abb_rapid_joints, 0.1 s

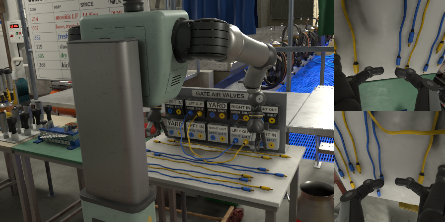R joints 78 15 -118 48 -72 17 125, 565 -231 64, -25 -5 -97, 97 1 -25, 22, tips 0 -20 129, 23 102 130, 0 19 130, -23 99 133. L joints 79 23 -121 52 -68 17 122, 562 300 63, -24 4 -97, -97 -1 24, 21, tips 0 20 129, 23 -103 129, 0 -19 130, -23 -103 129. Torso joints 859. Base. Camera -842 -633 668, 83 49 -27, 50 -87 -6
T_ROB_R: MoveAbsJ [77.6,15.4,-117.9,48.1,-71.8,16.9,124.8], vmax, fine, tool0;
T_ROB_R: g_MoveTo 21.6;
T_ROB_R: Set_thumb [0.0,-20.3,129.0];
T_ROB_R: Set_index [23.0,102.0,129.5];
T_ROB_R: Set_middle [0.0,19.0,130.3];
T_ROB_R: Set_ring [-23.0,98.7,132.6];
T_ROB_L: MoveAbsJ [78.9,23.4,-120.5,52.0,-68.4,17.4,122.5], vmax, fine, tool0;
T_ROB_L: g_MoveTo 21.4;
T_ROB_L: Set_thumb [0.0,20.3,128.5];
T_ROB_L: Set_index [23.0,-102.6,128.8];
T_ROB_L: Set_middle [0.0,-18.7,130.1];
T_ROB_L: Set_ring [-23.0,-102.8,129.1];
Set_torso [859.3];
Set_base [0.0,0.0,0.0];

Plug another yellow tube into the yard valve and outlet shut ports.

T_ROB_R: MoveAbsJ [77.2,15.5,-117.7,48.1,-71.2,16.5,124.8], vmax, fine, tool0;
T_ROB_R: g_MoveTo 21.2;
T_ROB_R: Set_thumb [0.0,-20.9,128.7];
T_ROB_R: Set_index [23.0,102.3,129.3];
T_ROB_R: Set_middle [0.0,19.5,130.5];
T_ROB_R: Set_ring [-23.0,102.8,128.6];
T_ROB_L: MoveAbsJ [78.5,23.3,-120.5,51.8,-67.9,17.0,122.4], vmax, fine, tool0;
T_ROB_L: g_MoveTo 21.2;
T_ROB_L: Set_thumb [0.0,20.2,128.6];
T_ROB_L: Set_index [23.0,-102.5,128.9];
T_ROB_L: Set_middle [0.0,-18.6,130.2];
T_ROB_L: Set_ring [-23.0,-102.8,128.6];
